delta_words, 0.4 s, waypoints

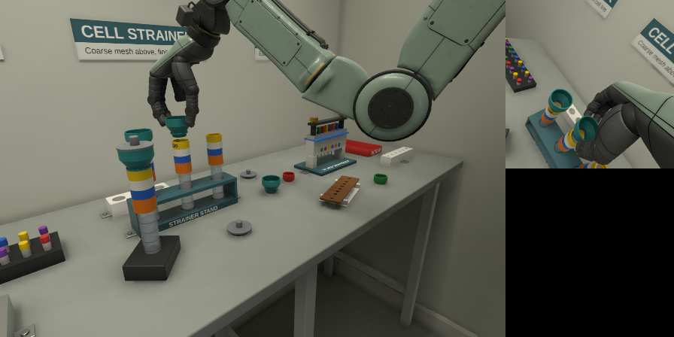R -163 89 598, 0 100 0, -88 0 47, 44, tips 20 25 149, 31 88 150, 8 88 150, -13 51 67. Base. Camera 320, -1 33 94, 100 3 0

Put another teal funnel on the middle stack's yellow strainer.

R down 9 away 1 close 15t501515497i499492499m500493499r500500500 B500500500
